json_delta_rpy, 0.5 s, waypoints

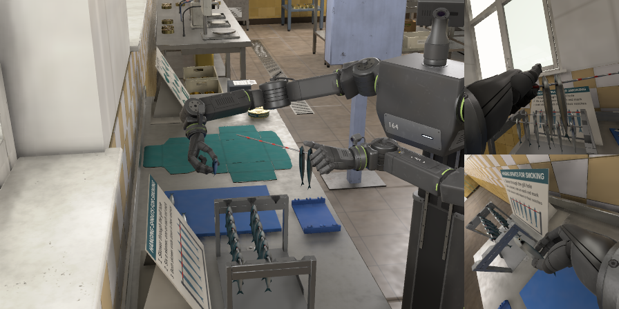R 579 -343 200, -30 83 -47, 90 7 -44, 13, tips 13 26 104, 19 52 105, 5 51 105, -8 35 48, -18 35 43. L 508 -28 286, 60 -60 -54, -73 -13 -67, 0, tips 46 -84 66, 19 -39 47, 4 -37 45, -11 -35 39, -24 -36 41. Base. Camera 1448 952 890, -54 -75 -39, -80 59 -2

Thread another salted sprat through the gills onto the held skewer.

{"right": {"position": {"x": -20.6, "y": 21.3, "z": 61.4}, "rotation": {"roll": 32.1, "pitch": -16.4, "yaw": -3.9}, "grip": 0.00, "thumb": {"thumb_x": 0.8, "thumb_y": 10.4, "thumb_z": -2.9}, "index": {"index_x": -0.7, "index_y": -5.1, "index_z": -1.7}, "middle": {"middle_x": -0.2, "middle_y": -5.2, "middle_z": -2.0}, "ring": {"ring_x": 0.0, "ring_y": 0.6, "ring_z": -0.6}, "little": {"little_x": 0.3, "little_y": 0.0, "little_z": 0.0}}, "left": {"position": {"x": -0.6, "y": 0.1, "z": -0.7}, "rotation": {"roll": 0.1, "pitch": -0.2, "yaw": -0.3}, "thumb": {"thumb_x": -0.2, "thumb_y": 0.1, "thumb_z": 0.0}, "index": {"index_x": 0.3, "index_y": -2.0, "index_z": -0.2}, "middle": {"middle_x": 0.0, "middle_y": -2.2, "middle_z": -0.5}, "ring": {"ring_x": 0.5, "ring_y": -1.7, "ring_z": 0.9}, "little": {"little_x": 0.0, "little_y": -0.3, "little_z": -0.2}}, "base": {"forward": -0.1, "left": -0.7, "turn_left": 0.0}}
